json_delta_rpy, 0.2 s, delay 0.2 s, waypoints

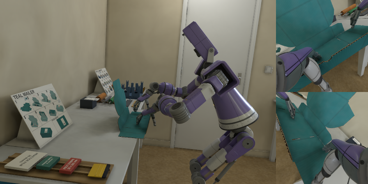R 548 -257 813, 0 0 -100, 85 53 0, 96, tips 15 -12 123, 21 106 124, 4 106 126, -13 107 121. L 480 32 796, 2 -14 -99, -100 6 -3, 96, tips 15 12 123, 21 -106 124, 4 -105 124, -13 -107 122. Base. Camera 348 1611 1314, 13 -97 -19, -99 -14 6

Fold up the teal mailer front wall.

{"right": {"position": {"x": 4.8, "y": 0.4, "z": -0.7}, "rotation": {"roll": -0.1, "pitch": -0.3, "yaw": -0.2}, "thumb": {"thumb_x": 0.0, "thumb_y": 0.8, "thumb_z": 0.4}, "index": {"index_x": 0.0, "index_y": -0.1, "index_z": 0.1}, "middle": {"middle_x": 0.4, "middle_y": -0.7, "middle_z": -0.1}, "ring": {"ring_x": 0.1, "ring_y": 0.6, "ring_z": 0.0}}, "left": {"position": {"x": -1.3, "y": 0.7, "z": -6.6}, "rotation": {"roll": 0.0, "pitch": 1.5, "yaw": -0.1}, "thumb": {"thumb_x": 0.0, "thumb_y": -0.3, "thumb_z": 0.6}, "index": {"index_x": 0.2, "index_y": -0.8, "index_z": -0.1}, "middle": {"middle_x": -0.4, "middle_y": -2.3, "middle_z": 2.0}, "ring": {"ring_x": 0.1, "ring_y": -0.4, "ring_z": 0.1}}, "base": {"forward": 0.1, "left": -0.1, "turn_left": 0.0}}
